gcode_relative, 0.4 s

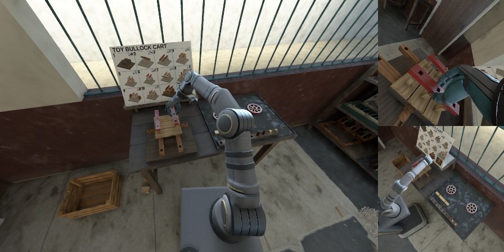R 525 225 958, -1 1 -100, -20 98 1, 17, tips 12 24 104, 17 54 105, 4 55 105. Base. Camera 18 157 1448, 65 -2 -76, -3 -100 0

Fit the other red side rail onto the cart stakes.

G91 G1 X-0.4 Y-0.2 Z-12.4 A0.2 B-0.2 C-0.6 S2.2
M100 (thumb) 1.0 0.0 -0.1
